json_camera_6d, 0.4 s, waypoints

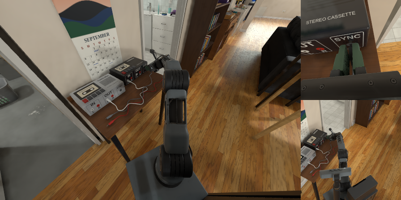R -20 -264 839, -68 0 73, 59 -59 55, 10. Base. Camera 489, 0 -68 -73
{"arm": {"position": [-0.020, -0.264, 0.839], "rotation": [-0.435, -0.806, -0.401, 0.589, -0.592, 0.550], "gripper": 0.010}, "base": [0.000, 0.000, 0.000]}

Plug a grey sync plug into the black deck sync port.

{"arm": {"position": [-0.025, -0.266, 0.841], "rotation": [-0.433, -0.807, -0.402, 0.591, -0.591, 0.549], "gripper": 0.000}, "base": [0.000, 0.000, 0.000]}
